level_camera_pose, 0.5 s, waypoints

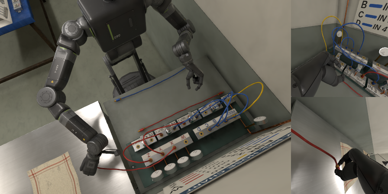R -342 966 6, -38 92 8, -20 0 -98, 2, tips 16 35 124, 16 58 125, 7 45 63, -10 43 56, -22 42 50. L 204 891 404, -15 72 -68, -98 0 22, 13, tips 15 -27 124, 15 -66 125, 7 -43 74, -10 -40 66, -21 -39 60. Base. Camera 1076, -6 93 37, 100 7 0
R414741251462592508480500402002t500500500i500500500m500500500r500500500l500500500 L551723351485572432402500522013t500500500i500500500m500500500r500500500l500500500 B500500500

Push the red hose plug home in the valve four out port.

R427717252479598502492500400000t502511497i502489496m500500499 Lt501501500
